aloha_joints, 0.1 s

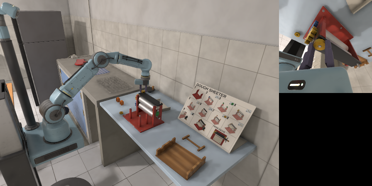R joints -7 48 -20 64 -9 84 92, 697 -34 186, -1 -1 -100, 78 -62 0, 27. Torso joints 516. Base. Camera -29 -1004 752, 51 74 -44, 82 -57 1
[-0.116, 0.838, -0.346, 1.117, -0.159, 1.462, 1.607, 0.37, 0.516, 0.000, 0.000, 0.000]

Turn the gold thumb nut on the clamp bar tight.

[-0.179, 0.837, -0.482, 1.152, -0.055, 1.459, 2.029, 0.00, 0.516, 0.000, 0.000, 0.000]
